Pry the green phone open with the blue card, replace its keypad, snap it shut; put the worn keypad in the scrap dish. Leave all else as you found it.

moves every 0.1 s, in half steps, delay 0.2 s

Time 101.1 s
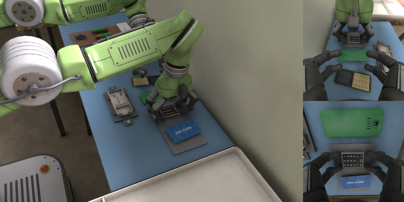C545 R524628364500600500591500541055t519465636i518535636m482536636r482465636e453570332 L512614390532560427408500460053t518535634i518466634m482466634r482534634e418577415

Rt500498500i500502501m500502501r500496501
Ri500502501
Rt500499501
R498502499i500503501m500502501r500496501
R498500499e504512501 Le502498501
Rr500497501e504516501 Le502496501
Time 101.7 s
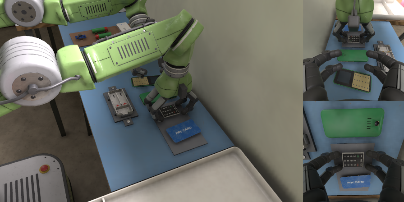C545 R524628364500600500591500541057t519463636i518536637m482536637r482464636e453570332 L512614390532560427408500460053t518535634i518466634m482466634r482534634e418577415

R498500499
Rr500499501
Ri500501500
Ri500500501
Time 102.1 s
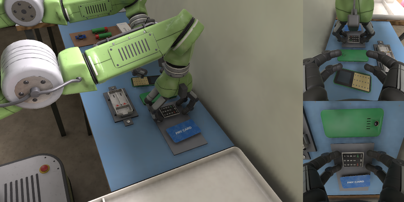C545 R524628364500600500591500541059t519463637i518538637m482537637r482462637e454571332 L512614390532560427408500460053t518535634i518466634m482466634r482534634e418577415

Ri500499500m500500499r500500501
Rm500499500r500501500
Rt500502498i500497498m500498498r500502498
R496500500500502500500t500503500i500495500m500496500r500505500
R495498502t500505500i500492499m500493499r500508499
Rt500504500m500493499r500507499
hold
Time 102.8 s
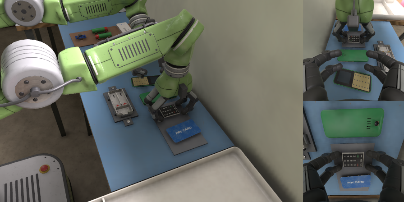C545 R523628365500600500592500540053t518466636i518535636m482535636r482465637e453571332 L512614390532560427408499460053t518535634i518466634m482466634r482534634e418577415

Rt500501499i500498499
hold
Rm500498499
hold
